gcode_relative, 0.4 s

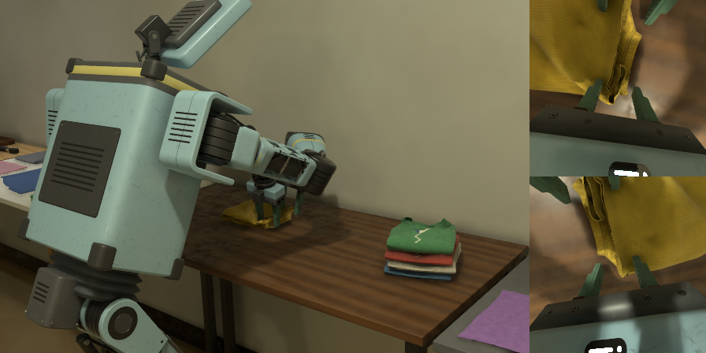R 561 -45 814, -10 12 -99, -1 99 12, 52. L 447 -57 812, 20 11 -97, 0 -99 -12, 53. Base. Camera -863 -1225 1408, 72 65 -26, 66 -75 -5

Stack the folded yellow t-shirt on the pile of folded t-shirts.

T1 G91 G1 X-0.5 Y-0.3 Z-17.9
T2 G91 G1 X0.0 Y0.2 Z-14.9
